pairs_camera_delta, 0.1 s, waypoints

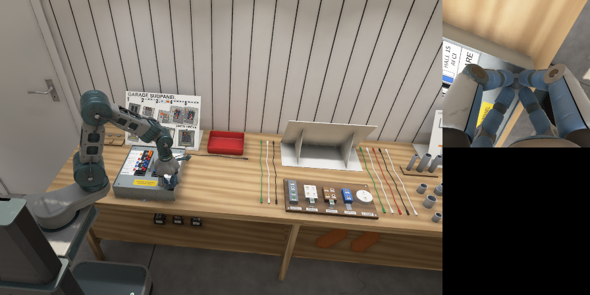R -237 163 1412, -1 76 65, -48 57 -67, 16, tips 0 -18 157, 18 0 158, 0 18 158, -16 0 157. Base. Camera 1939, 1 -76 -65

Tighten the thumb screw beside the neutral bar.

position x=-1 y=-1 z=-1 rotation rx=+0.3 ry=-25.9 rz=-22.1 grip=-3 thumb thumb_x=+0 thumb_y=+2 thumb_z=-1 index index_x=-2 index_y=+0 index_z=+0 middle middle_x=+0 middle_y=-2 middle_z=-1 ring ring_x=+1 ring_y=+0 ring_z=+1 | base forward=+0 left=+0 turn_left=+0.0
